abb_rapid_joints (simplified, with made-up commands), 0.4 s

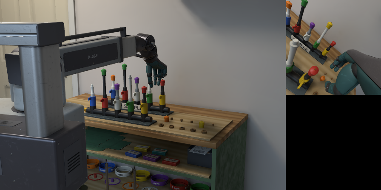R joints 18 93 71 6 -56 -10, 685 -178 1040, 1 -1 -100, 99 -17 1, 37, tips 15 21 122, 23 73 123, 7 73 122, -8 30 75, -18 32 68. Torso joints 711. Base. Camera -927 -699 1384, 92 33 -23, 33 -94 -1
MoveAbsJ [18.4,93.0,71.1,6.1,-56.0,-10.4], v10, fine, tool0;
g_MoveTo 36.6;
Set_thumb [14.7,21.5,121.5];
Set_index [23.4,73.1,122.8];
Set_middle [6.5,73.2,122.4];
Set_ring [-8.5,30.4,75.2];
Set_little [-18.0,31.8,67.9];
Set_torso [711.1];
Set_base [0.0,0.0,0.0];

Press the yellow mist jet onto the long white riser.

MoveAbsJ [26.0,88.4,106.9,12.2,-52.7,-20.7], v400, fine, tool0;
g_MoveTo 36.4;
Set_thumb [14.8,21.7,121.2];
Set_index [23.3,72.6,122.8];
Set_middle [6.6,73.2,122.3];
Set_ring [-8.5,30.9,76.8];
Set_little [-18.0,32.8,70.4];
Set_base [0.2,0.1,0.0];
